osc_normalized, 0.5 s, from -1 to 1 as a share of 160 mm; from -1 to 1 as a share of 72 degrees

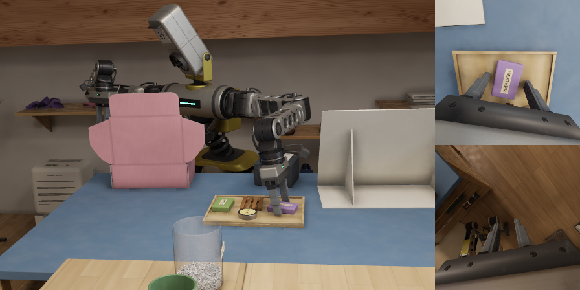R 275 -297 140, 16 -1 -99, -1 -100 1, 30. L 450 589 24, -5 17 -98, 97 24 0, 73. Base. Camera 1634 1267 537, -78 -58 -24, -59 81 -4

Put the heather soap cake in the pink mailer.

[0.000, 0.000, 0.000, 0.000, 0.000, 0.000, 0.45, -0.004, 0.007, 0.092, 0.000, 0.000, 0.000, 0.35, 0.000, 0.000, 0.000]
